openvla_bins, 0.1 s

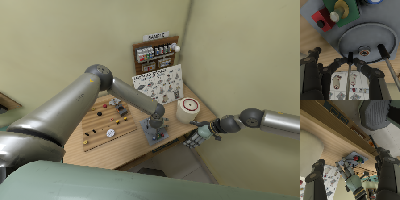R 244 202 638, -44 42 79, -36 72 -59, 126, tips 0 -75 145, 23 74 147, 0 74 147, -23 74 146. L 52 164 778, 8 23 97, -99 -4 10, 11, tips 0 16 144, 23 -78 145, 0 -13 147, -23 -80 144. Base. Head 7 51. Camera 1571, 0 -63 -78

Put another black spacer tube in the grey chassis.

128 128 128 128 128 128 255 128 128 128 128 128 128 128 128 128 128 128 128 128 128 128 128 128 128 24 128 128 128 128 128 128 128 128 128 128 128 128 128 128 128 128 128
